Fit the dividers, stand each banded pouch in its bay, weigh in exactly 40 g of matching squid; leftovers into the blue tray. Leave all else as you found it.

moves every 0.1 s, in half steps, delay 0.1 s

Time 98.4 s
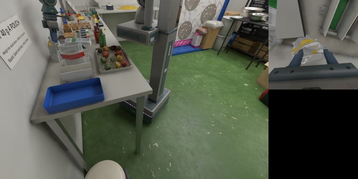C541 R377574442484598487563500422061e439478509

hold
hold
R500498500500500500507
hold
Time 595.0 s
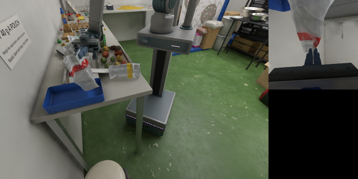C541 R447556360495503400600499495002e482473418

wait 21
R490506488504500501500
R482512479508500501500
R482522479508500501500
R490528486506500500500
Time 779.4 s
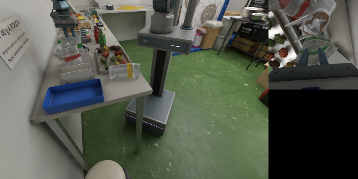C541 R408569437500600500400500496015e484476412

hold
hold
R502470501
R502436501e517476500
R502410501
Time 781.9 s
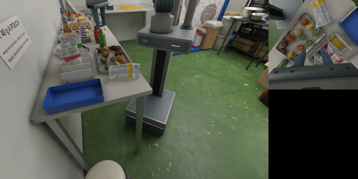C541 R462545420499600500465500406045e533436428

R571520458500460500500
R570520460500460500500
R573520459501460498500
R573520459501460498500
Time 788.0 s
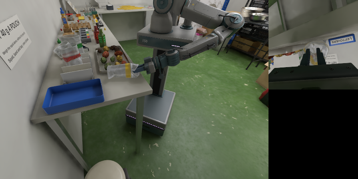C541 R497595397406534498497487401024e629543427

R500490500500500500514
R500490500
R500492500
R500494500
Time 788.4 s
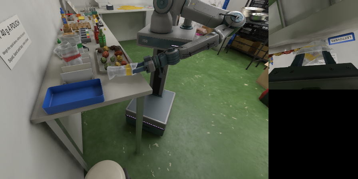C541 R497593397406534498497487401053e629541426

R500496500
hold
hold
hold
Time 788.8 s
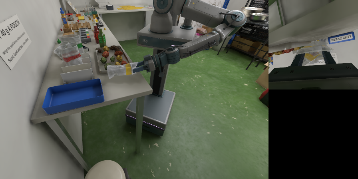C541 R497592397406534498497487401054e629541426

hold
hold
hold
hold
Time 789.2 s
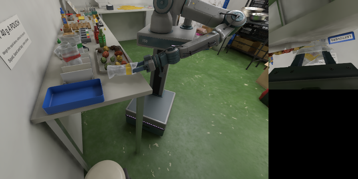C541 R497592397406534498497487401054e629541426

hold
hold
hold
hold
hold
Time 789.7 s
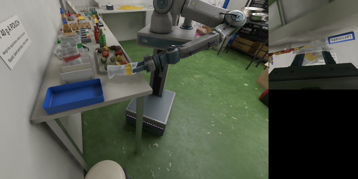C541 R497592397406534498497487401054e629541426

hold
hold
hold
hold
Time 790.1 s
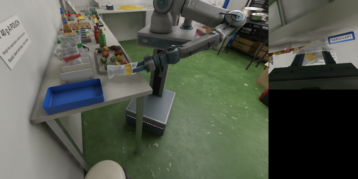C541 R497592397406534498497487401054e629541426

hold
hold
hold
hold
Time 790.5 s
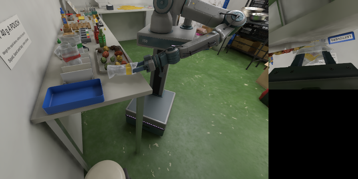C541 R497592397406534498497487401054e629541426

hold
hold
hold
hold
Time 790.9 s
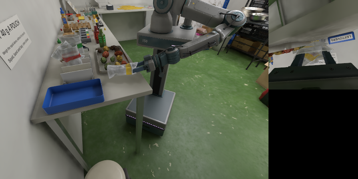C541 R497592397406534498497487401054e629541426

hold
hold
hold
hold
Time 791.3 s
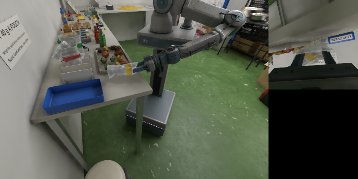C541 R497592397406534498497487401053e629541426

hold
hold
hold
hold
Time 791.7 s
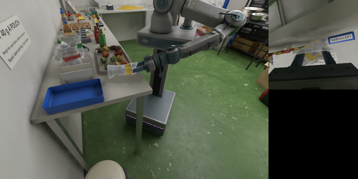C541 R497592397406534498497487401053e629541426

hold
hold
hold
hold
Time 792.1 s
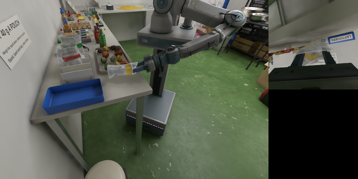C541 R497592397406534498497487401053e629541426

hold
hold
hold
hold
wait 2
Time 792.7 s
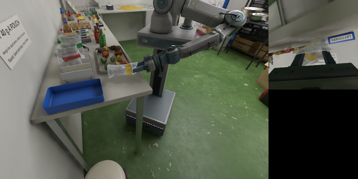C541 R497592397406534498497487401053e629541426

hold
hold
hold
hold
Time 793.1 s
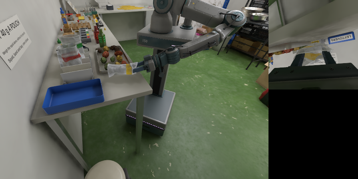C541 R497592397406534498497487401053e629541426

hold
hold
hold
hold
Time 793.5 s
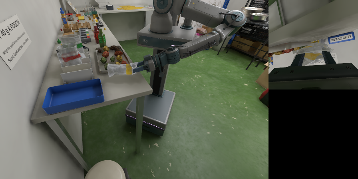C541 R497592397406534498497487401053e629541426

hold
hold
hold
hold
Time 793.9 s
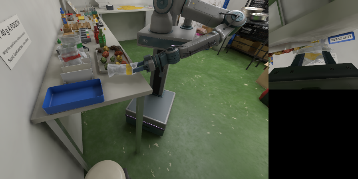C541 R497592397406534498497487401053e629541426

hold
hold
hold
hold
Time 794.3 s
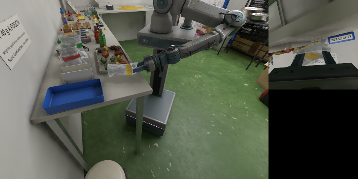C541 R497592397406534498497487401053e629541426

hold
hold
hold
hold
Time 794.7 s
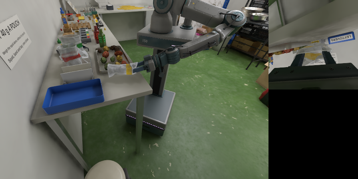C541 R497592397406534498497487401053e629541426

hold
hold
hold
hold
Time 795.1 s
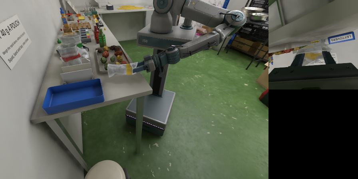C541 R497592397406534498497487401053e629541426

hold
hold
hold
hold
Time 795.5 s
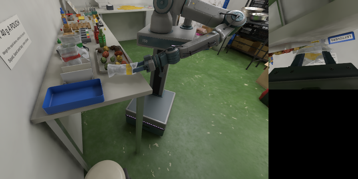C541 R497592397406534498497487401053e629541426

hold
hold
hold
hold
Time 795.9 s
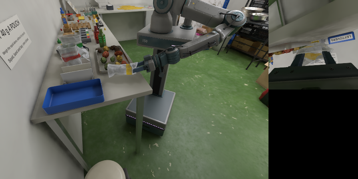C541 R497592397406534498497487401053e629541426

hold
hold
hold
hold
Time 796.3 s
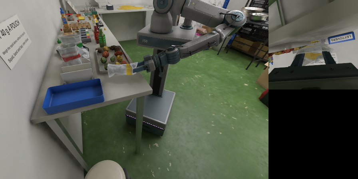C541 R497592397406534498497487401053e629541426

hold
hold
hold
hold
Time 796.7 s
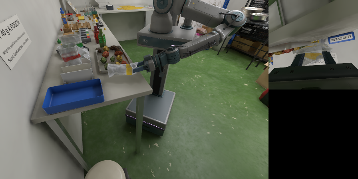C541 R497592397406534498497487401053e629541426

hold
hold
hold
hold
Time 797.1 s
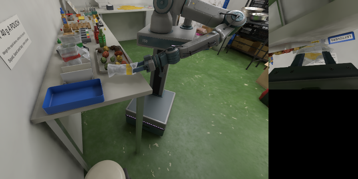C541 R497592397406534498497487401053e629541426

hold
hold
hold
hold
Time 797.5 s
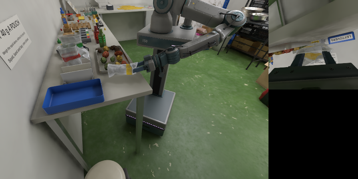C541 R497592397406534498497487401053e629541426

hold
hold
hold
hold
hold
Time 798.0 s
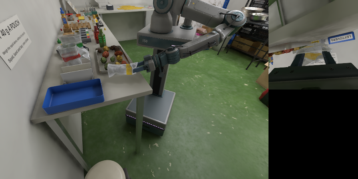C541 R497592397406534498497487401053e629541426

hold
hold
hold
hold
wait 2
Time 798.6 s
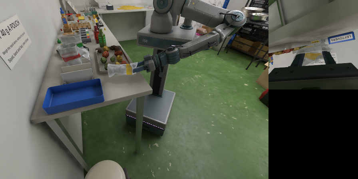C541 R497592397406534498497487401053e629541426

hold
hold
hold
hold
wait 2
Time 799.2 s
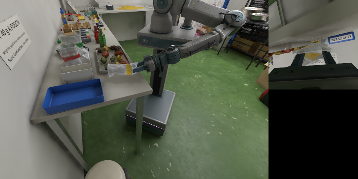C541 R497592397406534498497487401053e629541426

hold
hold
hold
hold
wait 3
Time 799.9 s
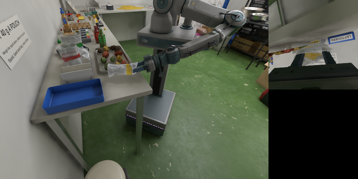C541 R497592397406534498497487401054e629541426

hold
hold
hold
hold
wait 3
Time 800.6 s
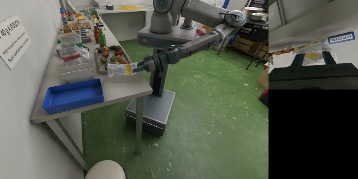C541 R497592397406534498497487401053e629541426

hold
hold
hold
hold
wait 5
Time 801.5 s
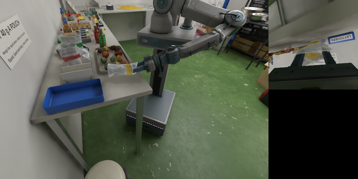C541 R497592397406534498497487401053e629541426

hold
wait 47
R498500499500500500490
R496502499500500500490
R496504499500500500490
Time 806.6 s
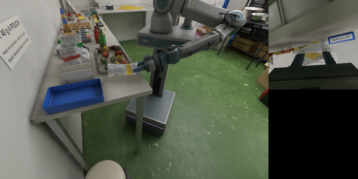C541 R497592397406534498497487401054e629541426

R500508500500500500490
R500508500500500500490
R504506501500500500490
R519498501500500500490
